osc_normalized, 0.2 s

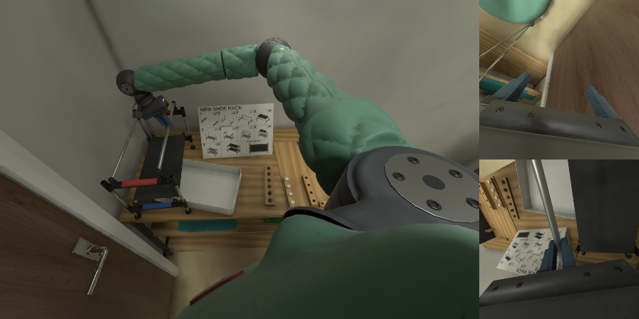R 807 -199 1130, -22 -31 -93, 49 79 -38, 10. L 155 299 696, 49 -6 -87, 21 98 5, 110. Base. Head -38 50. Camera 118 -47 1655, 50 -40 -77, -62 -79 0

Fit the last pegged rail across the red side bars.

[0.004, -0.001, -0.031, 0.000, 0.000, 0.000, 1.00, 0.000, 0.000, 0.000, 0.000, 0.000, 0.000, -1.00, 0.000, 0.000, 0.000, 0.000, 0.000]
